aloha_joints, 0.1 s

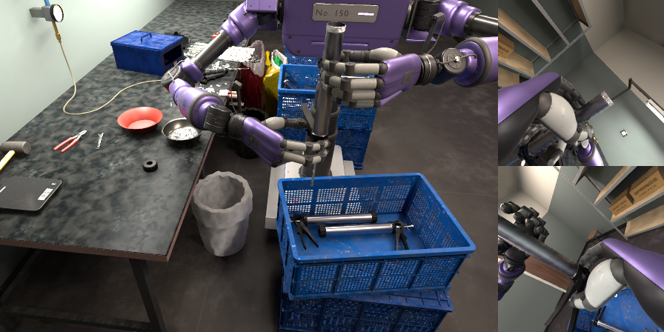R joints 42 47 -43 102 123 -42 28, 704 -110 1002, -38 92 -10, 92 37 -14, 90, tips 25 30 217, 41 142 219, 11 152 218, -17 75 98, -39 73 89. L joints 97 41 -92 109 45 1 136, 725 -90 1263, -28 -96 -1, -96 28 0, 71, tips 27 -33 218, 37 -130 219, 7 -130 219, -22 -131 213, -48 -135 191. Torso joints 405. Camera 1700 -213 1635, -78 -9 -62, -12 99 0
[1.691, 0.713, -1.614, 1.903, 0.778, 0.024, 2.375, 0.42, 0.027, -0.033, 0.218, 0.037, -0.130, 0.219, 0.007, -0.130, 0.219, -0.022, -0.131, 0.213, -0.048, -0.135, 0.191, 0.737, 0.812, -0.747, 1.775, 2.142, -0.732, 0.493, 0.54, 0.025, 0.030, 0.217, 0.041, 0.142, 0.219, 0.011, 0.152, 0.218, -0.017, 0.075, 0.098, -0.039, 0.073, 0.089, 0.405]

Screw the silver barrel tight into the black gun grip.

[1.519, 0.715, -1.404, 1.965, 0.737, -0.147, 2.334, 0.42, 0.027, -0.033, 0.218, 0.037, -0.130, 0.220, 0.007, -0.130, 0.219, -0.022, -0.131, 0.213, -0.048, -0.135, 0.191, 0.711, 0.851, -0.758, 1.849, 2.078, -0.617, 0.570, 0.45, 0.028, 0.055, 0.213, 0.041, 0.129, 0.218, 0.011, 0.138, 0.217, -0.018, 0.075, 0.097, -0.038, 0.073, 0.089, 0.405]
